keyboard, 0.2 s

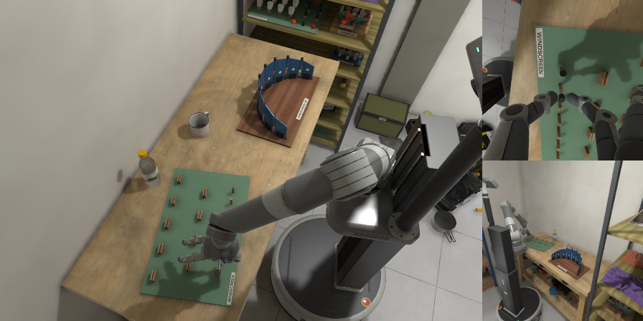R -75 1249 427, -9 100 2, -99 -9 14, 16, tips 0 -21 176, 30 125 157, 0 18 178, -30 124 157. Base. Camera 1338, 0 83 55, 100 0 0

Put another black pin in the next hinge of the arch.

> f3 x8 thumb 0 2 0 middle 0 -3 0
